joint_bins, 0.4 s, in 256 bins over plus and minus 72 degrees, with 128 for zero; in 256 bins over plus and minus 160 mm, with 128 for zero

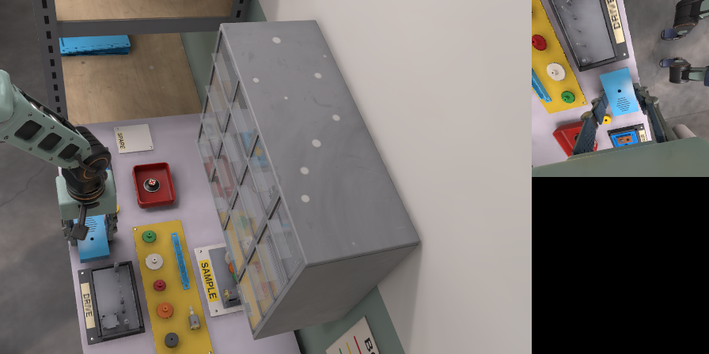R joints 8 43 23 114 -32 29 -62, 467 81 30, 1 0 -100, -99 -16 -1, 56. Torso joints 332. Base. Camera 519 -436 1059, 26 52 -81, 97 -13 22

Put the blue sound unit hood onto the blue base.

130 121 134 128 133 135 126 86 128 128 128 128
